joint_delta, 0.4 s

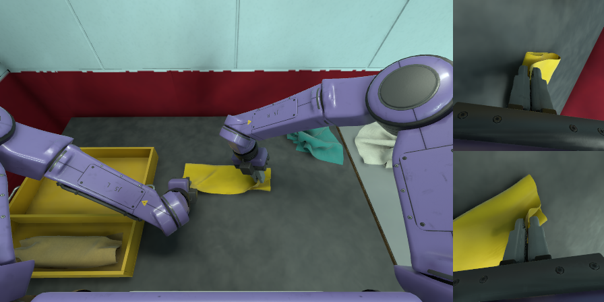R joints 114 5 42 93 94 84 63, 445 -105 41, -14 -37 -92, -32 -86 40, 8. L joints 107 32 40 136 -130 -86 62, 419 127 32, 68 0 -74, 74 0 68, 6. Torso joints 731. Base. Head 0 54. Camera 123 0 637, 58 0 -81, 0 -100 0

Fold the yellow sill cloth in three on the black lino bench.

R503525510519497469516495 L500500500500500500500496 B500500500 E499499
